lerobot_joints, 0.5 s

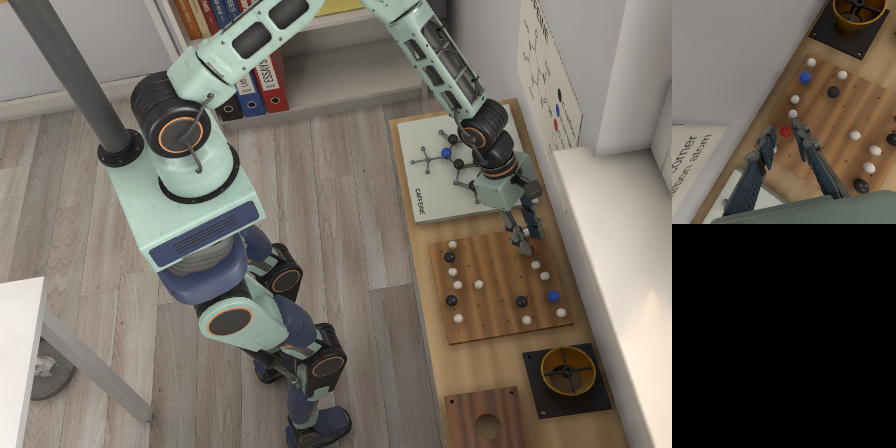R joints 0 62 -33 98 49 15 6, 528 -305 63, 15 -34 -93, -92 -40 0, 30. Torso joints 421. Base. Camera 30 -906 1260, 13 57 -81, 88 -44 -16
{"j1.pos": 0.2, "j2.pos": 61.9, "j3.pos": -32.8, "j4.pos": 98.1, "j5.pos": 49.1, "j6.pos": 15.1, "j7.pos": 6.4, "grip.pos": 22, "t1.pos": 421.4, "forward.pos": 0.0, "left.pos": 0.0, "turn_left.pos": 0.0}

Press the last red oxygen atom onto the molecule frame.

{"j1.pos": 0.7, "j2.pos": 63.0, "j3.pos": -31.8, "j4.pos": 97.6, "j5.pos": 49.4, "j6.pos": 14.1, "j7.pos": 6.3, "grip.pos": 22, "t1.pos": 421.4, "forward.pos": -0.1, "left.pos": -0.2, "turn_left.pos": 0.0}
